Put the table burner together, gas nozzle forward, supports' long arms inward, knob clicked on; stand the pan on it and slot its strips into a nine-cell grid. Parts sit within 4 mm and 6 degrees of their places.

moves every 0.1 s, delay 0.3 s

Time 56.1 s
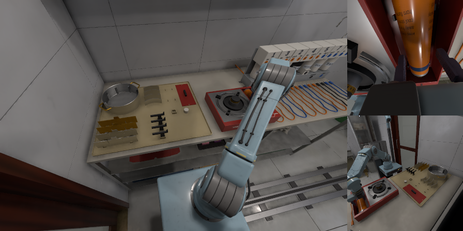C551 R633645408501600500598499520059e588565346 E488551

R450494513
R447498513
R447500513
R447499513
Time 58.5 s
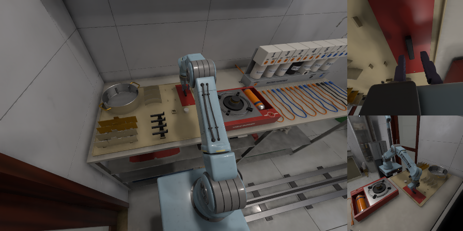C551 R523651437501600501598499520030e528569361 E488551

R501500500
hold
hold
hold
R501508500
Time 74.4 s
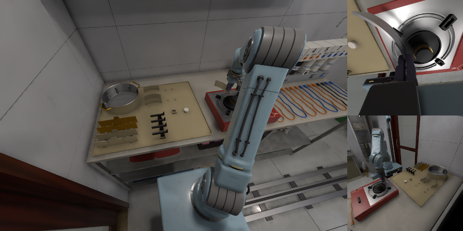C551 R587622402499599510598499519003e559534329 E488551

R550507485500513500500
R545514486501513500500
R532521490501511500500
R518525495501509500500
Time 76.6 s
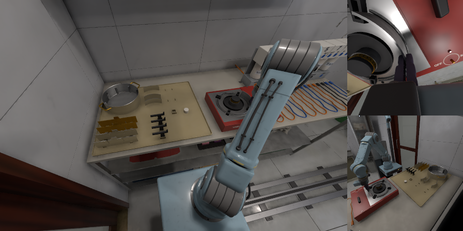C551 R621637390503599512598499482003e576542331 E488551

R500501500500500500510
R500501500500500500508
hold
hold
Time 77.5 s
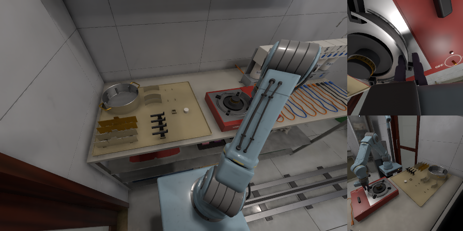C551 R621638391503599512598499482014e576542332 E488551

R487483502500503500500
R473487505500506501500
R459490507499508501500
R451493507499510501500
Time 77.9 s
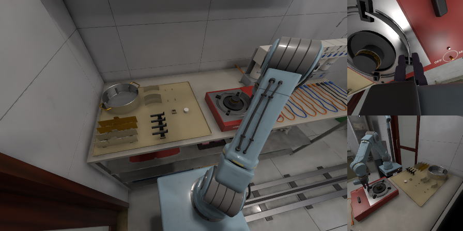C551 R619633391504599512598499482014e574540330 E488551

R448496508499511502500
R448498508499511502500
R447499509499511502500
R447499509499511501500
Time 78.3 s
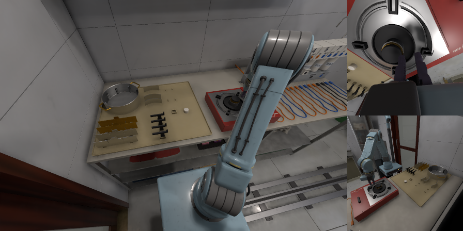C551 R603628394504599511596500470019e563535328 E488551

R448500508499511501500
R447500508499511502500
R448500509499511502500
R448500509499511501500
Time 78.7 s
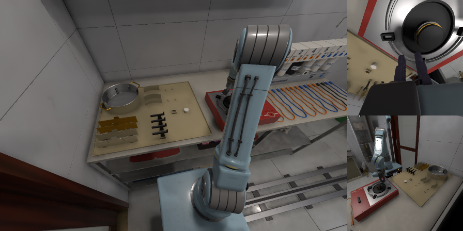C551 R580627398503600509589502455019e550533329 E488551

R447500509499511501500
R448500508499511501500
R447501508499511501500
R447500508499511501500
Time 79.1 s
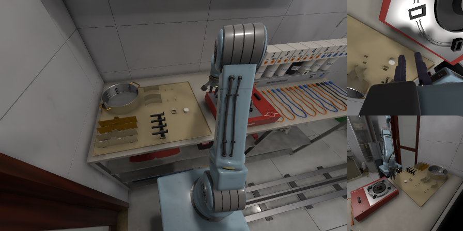C551 R557627402502600508580503440019e538533330 E488551

R448500509499511501500
R448500509499511501500
R447500509499511501500
R448500508499511501500
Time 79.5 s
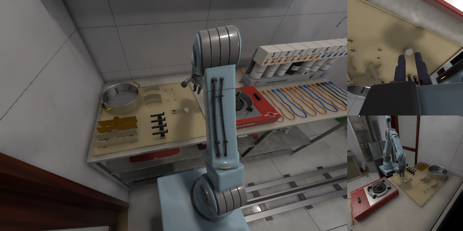C551 R534627405502600506569503427019e526536331 E488551

R448501509499511501500
R447502509499511501500
R448504508499511501500
R448507508499511501500
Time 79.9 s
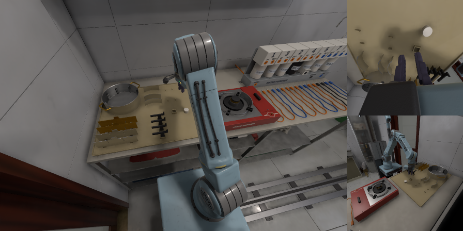C551 R511627409502600504555502417019e514540333 E488551

R449511509499511501500
R452518508500511501500
R456526507500511501500
R466531506499510501500
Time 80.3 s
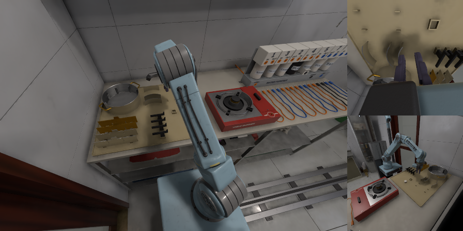C551 R488629413501600502540502408019e501549337 E488551

R481532504499508501500
R492525501500505501500
R497515500
R500507500500501500500
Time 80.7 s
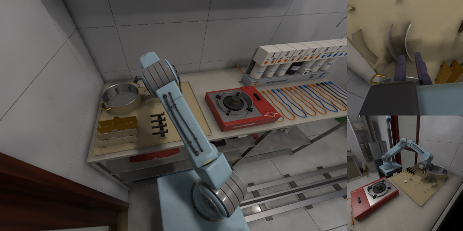C551 R470639417501600501524501403019e491562341 E488551

hold
hold
hold
hold
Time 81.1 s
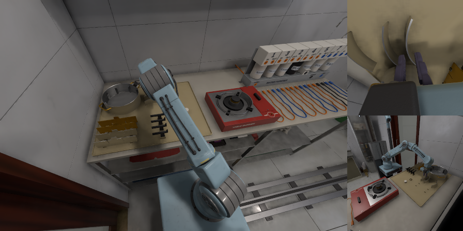C551 R467647417500600501519501402019e488566343 E488551

hold
R501508500
R501516500
R501518499
R501514498
R501510498
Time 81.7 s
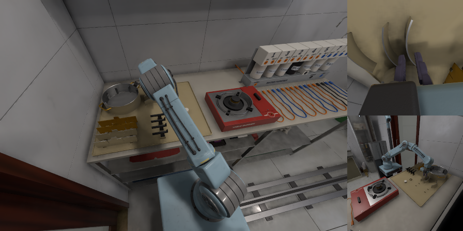C551 R468648417500600501519501402019e488567343 E488551

R500506499
hold
hold
R500500500500500499481
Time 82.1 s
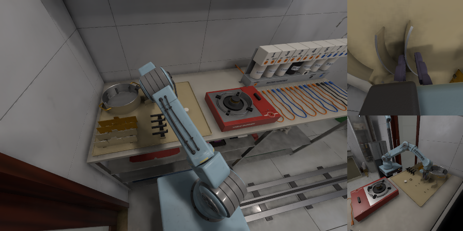C551 R468655416500600501519501402019e488569344 E488551

hold
hold
hold
hold
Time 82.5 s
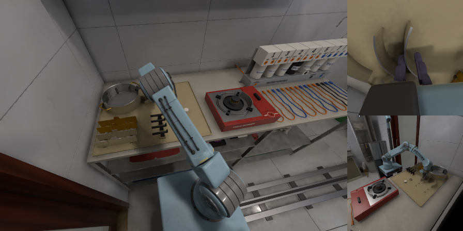C551 R468655416501600501519501402015e487569344 E488551

hold
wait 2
R500494500
R501487500
R502478500
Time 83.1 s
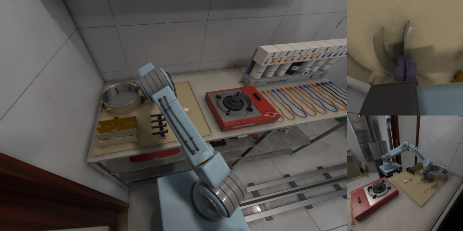C551 R468655416501600501519501402003e487569344 E488551

R506471500
R517464500
R530461501
R541467502
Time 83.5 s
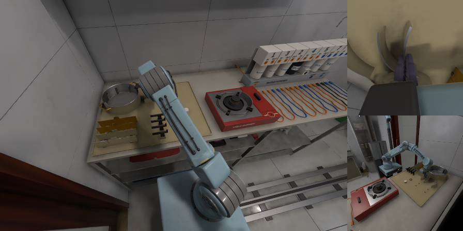C551 R468650416501600501519501402003e488567343 E488551

R549475502
R553485502
R554491502
R556495502
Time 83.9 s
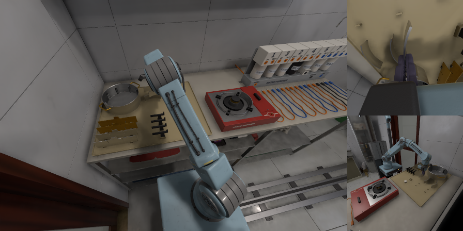C551 R480634417501600501519501402003e496556340 E488551

R556497502
R556499502500499500500
R555500502
R555500503500500500500
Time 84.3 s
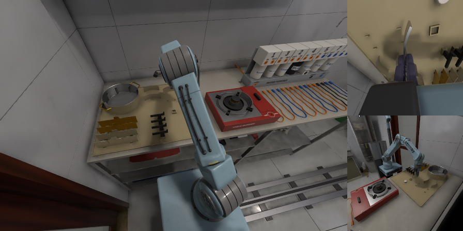C551 R504630417501600501519501402003e507549340 E488551

R556500502
R556500502
R555500502
R556500503
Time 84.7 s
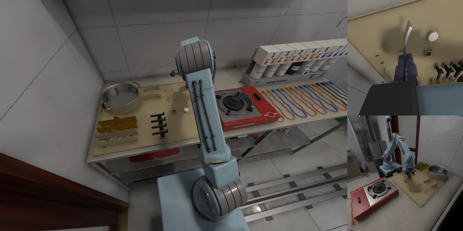C551 R528629418501600501520501402003e519547342 E488551

R555500502
R555500502
R555501503
R555503502
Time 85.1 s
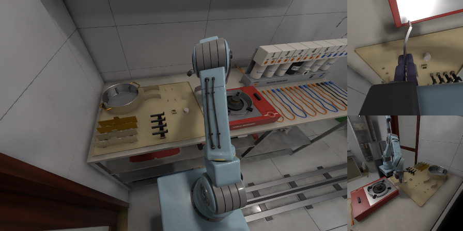C551 R553629419501600501520500402003e531547345 E488551

R554503502
R545504502
R534506502
R518507501
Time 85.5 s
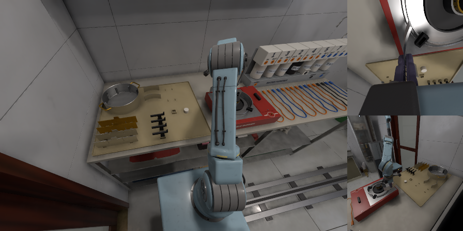C551 R578630419501600500520500402003e545551349 E488551

R506506500
hold
hold
hold
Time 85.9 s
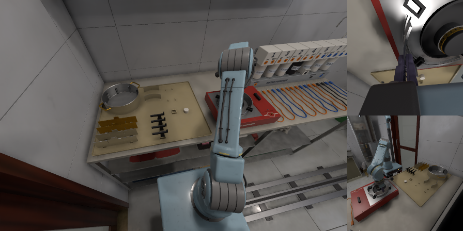C551 R592632420501600500520500402003e554555352 E488551

hold
hold
R500500500
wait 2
R500504500
R501507500
R501508500
R500507499
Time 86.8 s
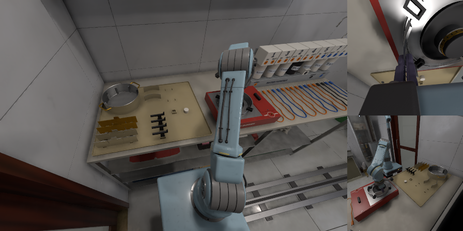C551 R593633420501600500520500402003e554555352 E488551

R500508499
R500509500
hold
R500501500
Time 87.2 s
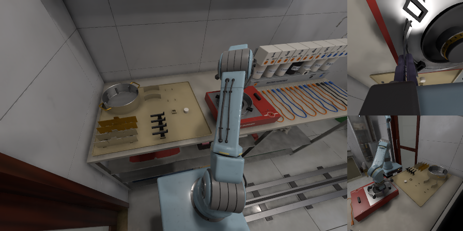C551 R593636419501600500520500402003e554556353 E488551

hold
hold
R500501500500500499510
R500501500500500499508
R500501500500500500500
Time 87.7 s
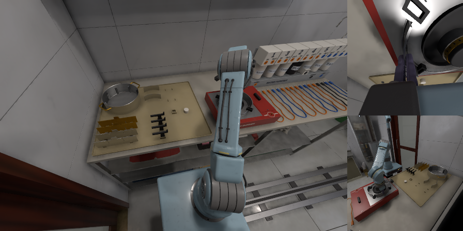C551 R593639419501600500520500402003e554557353 E488551

hold
R500499502
R499497504
R499492504
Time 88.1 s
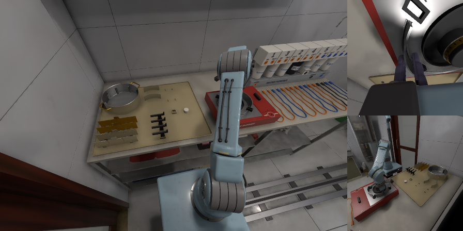C551 R593639419501600500520500402014e554557353 E488551

R499484502
R494481501500500500505
R484486500
R469492501
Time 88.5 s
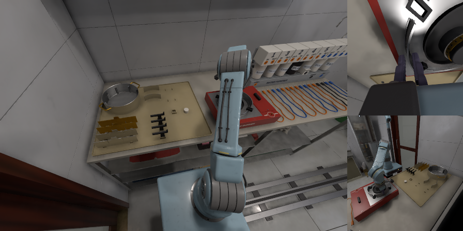C551 R593636421501600500520500402014e554557353 E488551

R455495502
R447496503
R445498503
R445499503
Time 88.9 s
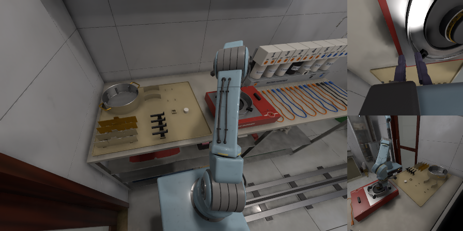C551 R583631421501600500520500402019e549554352 E488551

R445499503
R445500503
R445501503
R445500503
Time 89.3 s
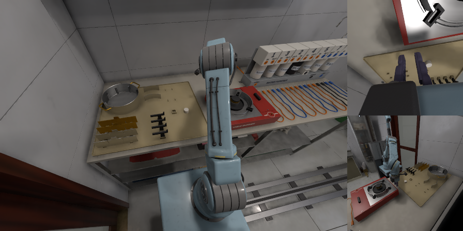C551 R559630423501600500520500402019e536551349 E488551

R445500503
R444500503
R445500503
R445500503
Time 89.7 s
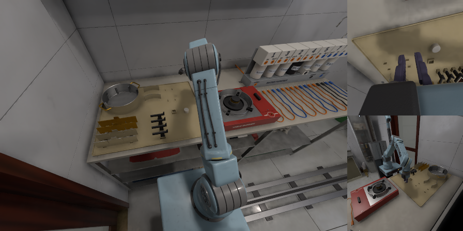C551 R535630424501600500520500402019e524551348 E488551

R444500503
R445501503
R445503503
R446505503
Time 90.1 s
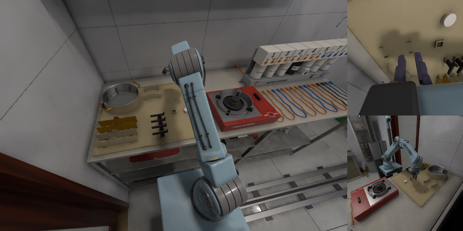C551 R510630426501600500520500402019e512555347 E488551

R446508503
R447514503
R450522503
R460527502500500501500
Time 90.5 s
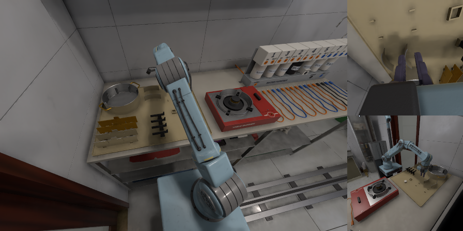C551 R486631428501600500520500402019e501562348 E488551

R476529501
R490524501
R497515501
R499507500
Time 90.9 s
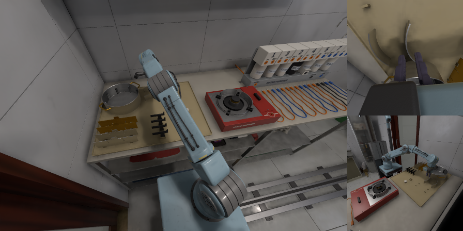C551 R467641429501600500520500402019e492576351 E488551

hold
hold
hold
hold
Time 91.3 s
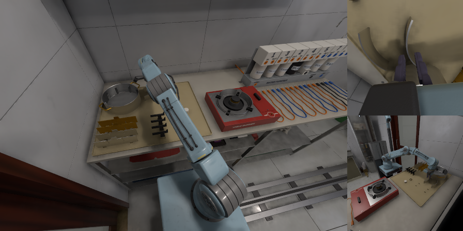C551 R465647429500600501520500402019e490580352 E488551

hold
R501508500
R501515500500501500500
R501517499
R500514498
R500509498
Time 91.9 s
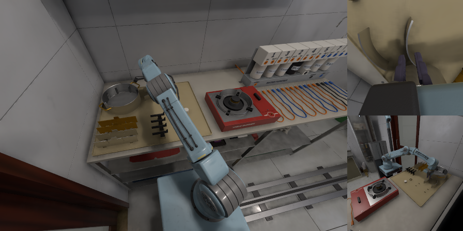C551 R466648429500600501520501402019e490580352 E488551

R500506499
hold
hold
R500499500500500500481
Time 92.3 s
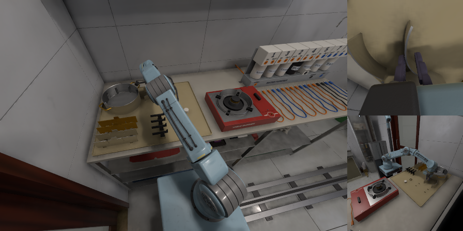C551 R466655428500600500519500402019e490582353 E488551

hold
R500500500
hold
hold
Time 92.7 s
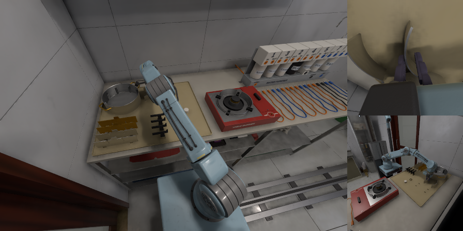C551 R466655428500600500519500402017e490582353 E488551

hold
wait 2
R500495500
R500488500500499500500
R501479499500496500500
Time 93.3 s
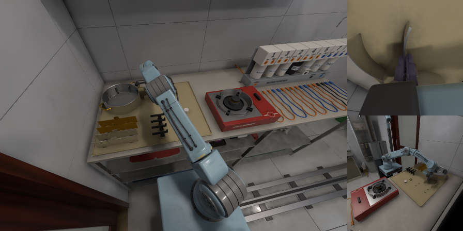C551 R466655428500600501519500402003e490582353 E488551

R505473498500492500500
R514466495500487500500
R525462492500484500500
R535467488500482500500
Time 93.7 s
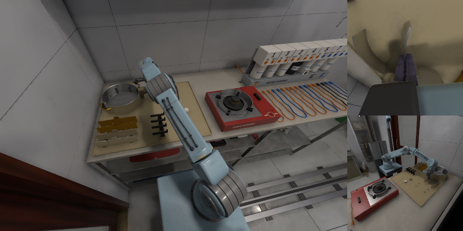C551 R466649428500600500523500403003e490579352 E488551

R541475486500481499500
R544483485499481499500
R547489484499482500500
R549494484500482500500
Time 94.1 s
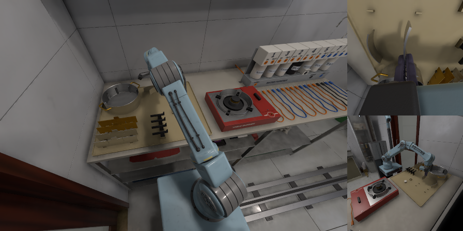C551 R478634424500600501547501412003e497564347 E488551

R549496483500482500500
R548498483500481500500
R548500484500481499500
R548500484500482499500
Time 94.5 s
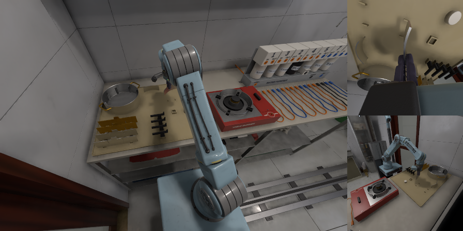C551 R499630417500600501570500428003e509550341 E488551

R549500484499482500500
R549499483499482500500
R549500483500481500500
R547500484500481500500
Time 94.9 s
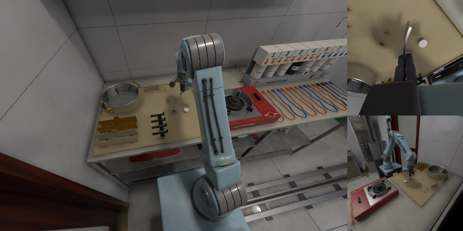C551 R520630409501600501587500451003e521541336 E488551

R548500484500482500500
R549500483500482500500
R549500484500481499500
R548502484500481499500
